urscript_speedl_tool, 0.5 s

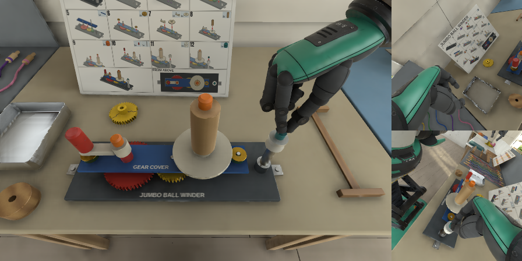R 131 208 172, -1 98 -20, -100 -1 0, 0, tips 15 40 124, 17 51 125, 6 44 73, -10 40 65, -21 39 59. L -443 51 204, 9 99 -4, -44 0 -90, 15, tips 15 -26 124, 15 -68 126, 6 -44 74, -10 -40 66, -21 -39 60. Base. Head 0 34. Camera 356, 0 79 61, 100 0 0

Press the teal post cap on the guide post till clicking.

speedl(in_tool([-0.003, 0.001, 0.012, 0.00, 0.00, 0.00]), a=5) # right
rq_move(255) # right
set_thumb([-0.001, 0.008, -0.003]) # right
set_index([0.001, -0.008, -0.003]) # right
set_middle([0.000, 0.000, -0.005]) # right
set_ring([-0.002, 0.002, -0.005]) # right
set_little([0.000, 0.002, -0.004]) # right
speedl(in_tool([0.000, 0.000, 0.000, 0.00, 0.00, 0.00]), a=5) # left
rq_move(215) # left
set_thumb([0.000, 0.000, 0.000]) # left
set_index([0.000, 0.000, 0.000]) # left
set_middle([0.000, 0.000, 0.000]) # left
set_ring([0.000, 0.000, 0.000]) # left
set_little([0.000, 0.000, 0.000]) # left
set_base([0.000, 0.000, 0.000])
set_head([0.00, 0.00])
